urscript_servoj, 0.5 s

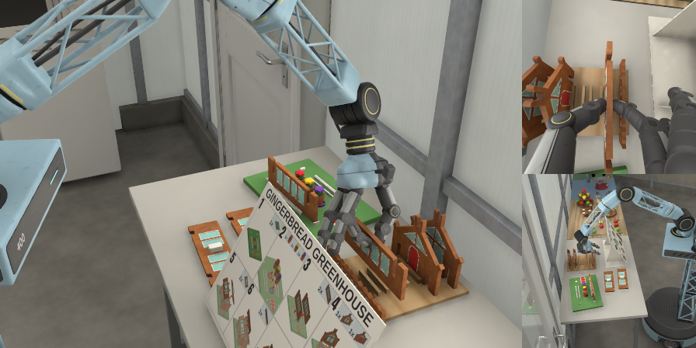R joints -19 54 2 85 141 -52 29, 803 139 128, 11 -47 -88, -94 -32 6, 4, tips 0 -15 175, 30 105 172, 0 12 178, -30 105 172. Torso joints 619. Camera 550 -838 879, 2 86 -52, 100 -4 -2
servoj([-0.3394, 0.9487, 0.0305, 1.4903, 2.4558, -0.9025, 0.5036])
rq_move(249)
set_thumb([0.000, -0.015, 0.175])
set_index([0.030, 0.105, 0.172])
set_middle([0.000, 0.012, 0.178])
set_ring([-0.030, 0.105, 0.172])
set_torso([0.619])

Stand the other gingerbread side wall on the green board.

servoj([-0.3966, 0.7912, 0.0666, 1.7061, 2.2991, -0.7640, 0.3910])
rq_move(255)
set_thumb([0.000, 0.002, 0.167])
set_index([0.030, 0.098, 0.175])
set_middle([0.000, -0.015, 0.163])
set_ring([-0.030, 0.096, 0.175])
